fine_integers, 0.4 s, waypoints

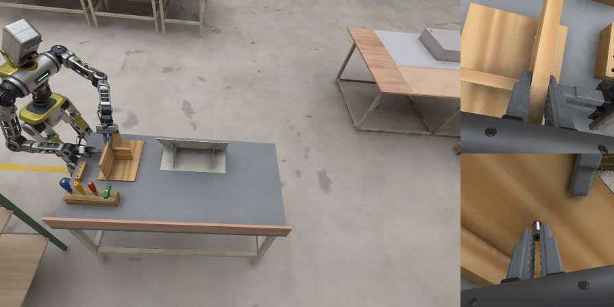R 519 -163 87, 95 32 0, 18 -54 82, 8. L 566 -150 157, 19 -54 -82, -95 -32 0, 16. Base. Camera 1452 -892 1437, -12 60 -79, 94 31 10
51915,-16328,8737,15669,11739,18527,833,56569,-15002,15710,21922,-15778,6963,1586,0,0,0

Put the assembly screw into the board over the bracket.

52609,-16130,8689,15693,11744,18525,600,56444,-15069,14410,21949,-15793,6921,0,7,-8,-5
